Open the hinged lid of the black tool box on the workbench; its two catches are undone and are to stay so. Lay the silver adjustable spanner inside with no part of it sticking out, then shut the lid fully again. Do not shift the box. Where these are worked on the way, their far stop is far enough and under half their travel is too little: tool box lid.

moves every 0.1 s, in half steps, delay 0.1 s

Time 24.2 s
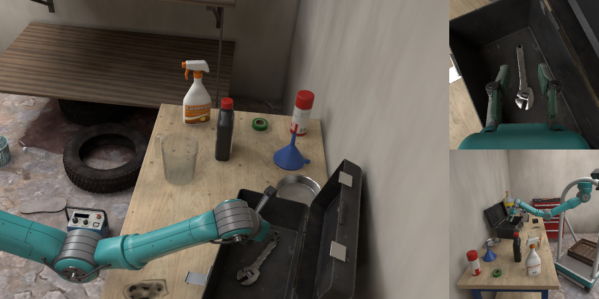C541 R539732443544575549577496437045

R515420487507532485509
R517436486507534485500
R517444483507534485505
R519448485506534484500
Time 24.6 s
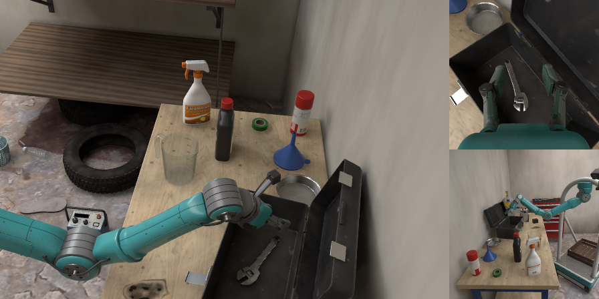C541 R543716440562567540559492420060

R519448485506534484505
R517448483506534484500
R519446482506536484506
R517446483506536484500
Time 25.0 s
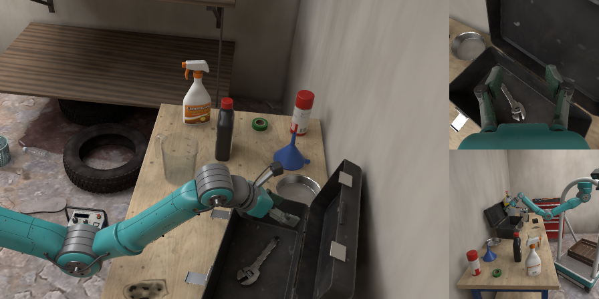C541 R548706436578558524536491407069

R516446484506534484505
R517446483506534484500
R519448482506536484504
R525452483506536484500
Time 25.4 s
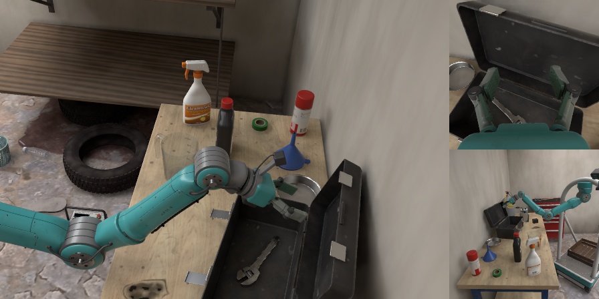C541 R552694432588547505509493401080

R533456484506534484500
R542462483505532487500
R545470484505528487500
R537478486503520491500
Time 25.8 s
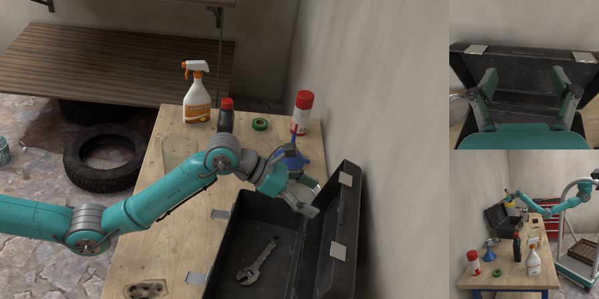C541 R561686429591538484484498401082

R526486492503514493500
hold
R500498500
hold
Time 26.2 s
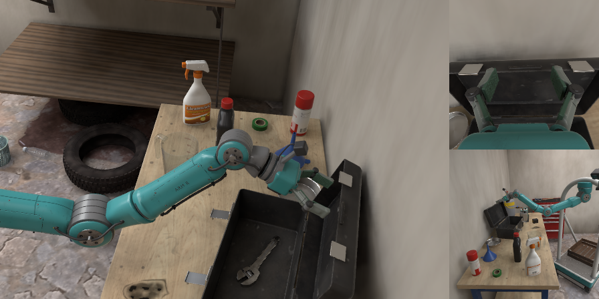C541 R566684427591535477475500403082

hold
R515506494
R534514489
R539516485
R534516489
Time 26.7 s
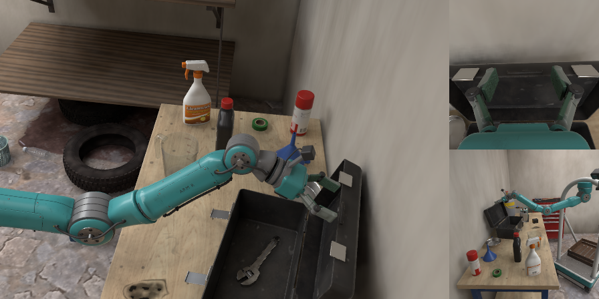C541 R571686426591535477475500403082

R521512492
R509510496
hold
R497498500
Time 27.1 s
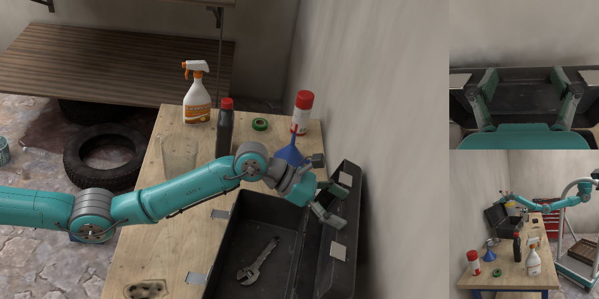C541 R576689424591535477475500403082

R497496500500502500471
hold
hold
hold
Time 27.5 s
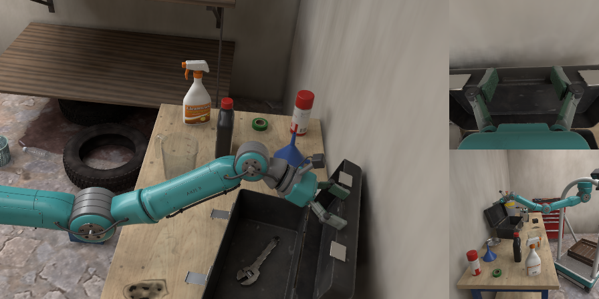C541 R576689424591535476475500403082

hold
hold
hold
hold
hold
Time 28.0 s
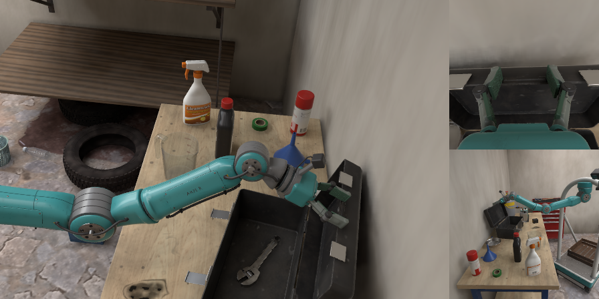C541 R576689424591535476475500403070

hold
R494496499
R487494502499500498500
R475490506499500496500
R454486510498500494500
R434486514497500492500
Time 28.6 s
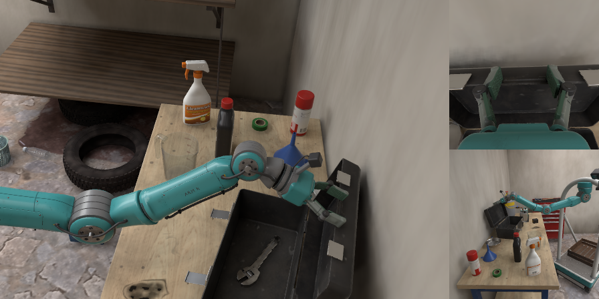C541 R574689425591533476475500403070

R419488520498500490500
R408494522496500488500
R404504523496500488500
R403514521495500486500
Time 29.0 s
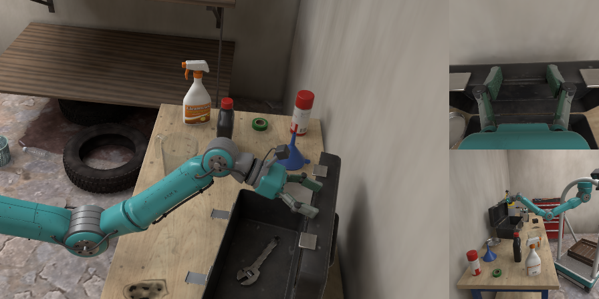C541 R557687429594525476475500403070

R406524522495500486500
R407532521496500488500
R412542520496500488500
R418550518496498488500
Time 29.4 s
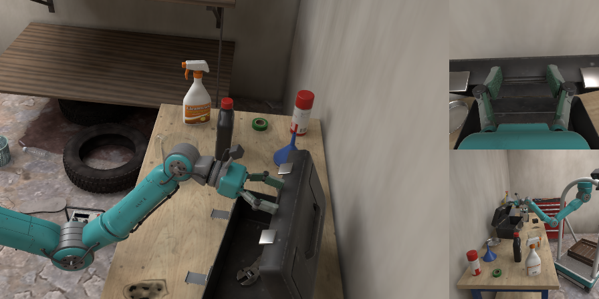C541 R537693435596515475474500403070

R424560517496498488500
R430568515496500488500
R437574515498500490500
R446580513497500492500
